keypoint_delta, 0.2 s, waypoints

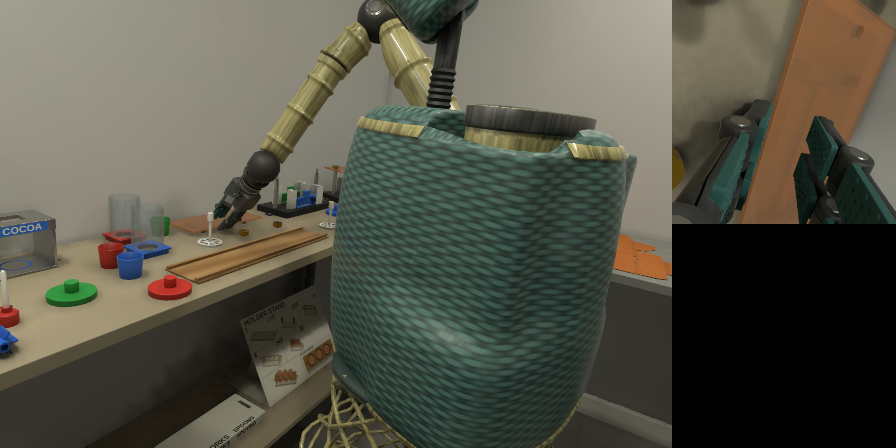R -293 366 1265, -52 77 36, -64 -64 43, 29. Base. Camera 404, 3 26 96, 99 -10 0

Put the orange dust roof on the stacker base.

R493511504 B500500500
